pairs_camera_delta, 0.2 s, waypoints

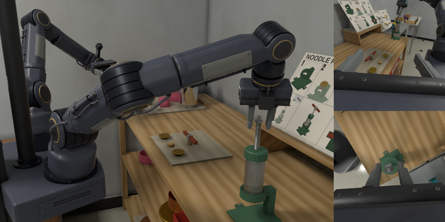R 229 30 808, 5 78 63, 99 3 -11, 34. L -226 -170 1431, 66 34 -67, -75 25 -62, 110. Base. Camera 546, 0 -96 -30

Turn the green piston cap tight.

R: position x=+0 y=-9 z=-3 rotation rx=-5.4 ry=-18.5 rz=-6.2 grip=-14 | L: position x=+0 y=+0 z=+0 rotation rx=+0.0 ry=+0.0 rz=-0.1 | base forward=+0 left=+0 turn_left=+0.0
